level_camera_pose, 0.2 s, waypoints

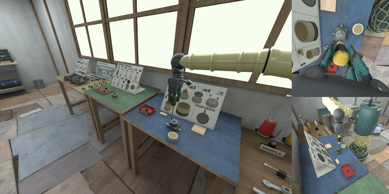R 178 331 615, 0 100 0, -74 0 -67, 31. Base. Camera 552, 0 46 89, 100 0 0
R545583404500600500426500433031 B500500500

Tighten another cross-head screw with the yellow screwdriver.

R545584404500600500403499475022
